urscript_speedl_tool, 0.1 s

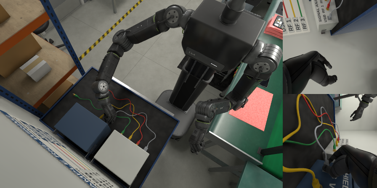R -161 897 257, -34 72 -60, 87 0 -49, 3, tips 19 29 103, 14 51 105, 6 38 52, -8 35 47, -18 35 43. L 297 822 101, 42 57 -71, 86 1 51, 13, tips 13 -21 104, 12 -57 106, 5 -36 62, -8 -33 56, -18 -33 49. Base. Camera 958, 2 90 43, 100 -3 0

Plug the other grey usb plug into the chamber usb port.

speedl(in_tool([0.020, 0.001, -0.014, 0.00, 0.00, 0.00]), a=5) # right
rq_move(255) # right
set_thumb([0.005, -0.096, 0.035]) # right
set_index([-0.015, 0.101, 0.040]) # right
set_middle([0.000, 0.000, 0.000]) # right
set_ring([0.000, 0.000, 0.000]) # right
set_little([0.000, 0.000, 0.000]) # right
speedl(in_tool([0.001, -0.008, 0.006, 0.00, 0.00, 0.00]), a=5) # left
rq_move(215) # left
set_thumb([0.000, 0.000, 0.000]) # left
set_index([0.000, 0.000, 0.000]) # left
set_middle([0.000, 0.000, 0.000]) # left
set_ring([0.000, 0.000, 0.000]) # left
set_little([0.000, 0.000, 0.000]) # left
set_base([0.000, 0.000, 0.00])
